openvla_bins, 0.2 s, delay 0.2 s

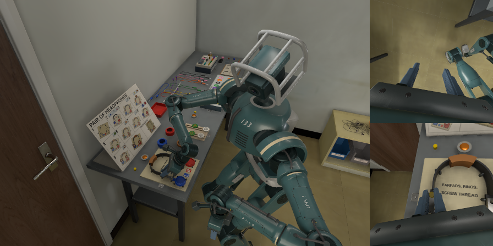R -104 244 1157, -61 59 53, 8 -62 78, 13. L 120 406 907, -1 78 62, 39 -57 72, 57. Base. Camera 950, 0 -78 -62

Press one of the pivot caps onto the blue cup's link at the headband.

128 131 130 128 128 128 0 128 128 128 128 128 128 132 128 128 128
